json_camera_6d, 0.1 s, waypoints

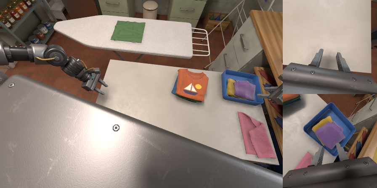R 673 -8 669, 3 -4 100, 72 -70 -5, 40. L -223 -29 725, 49 48 73, -22 88 -43, 43. Base. Camera 1529, 0 -44 -90
{"right": {"position": [0.673, -0.008, 0.669], "rotation": [-0.696, -0.718, -0.008, 0.717, -0.695, -0.046], "gripper": 0.040}, "left": {"position": [-0.223, -0.029, 0.725], "rotation": [0.845, -0.053, -0.533, -0.217, 0.876, -0.430], "gripper": 0.043}, "base": [0.000, 0.000, 0.000]}

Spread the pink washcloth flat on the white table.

{"right": {"position": [0.673, -0.008, 0.669], "rotation": [-0.708, -0.706, -0.013, 0.706, -0.707, -0.047], "gripper": 0.040}, "left": {"position": [-0.222, -0.029, 0.726], "rotation": [0.845, -0.053, -0.533, -0.216, 0.876, -0.430], "gripper": 0.043}, "base": [0.000, 0.000, 0.000]}
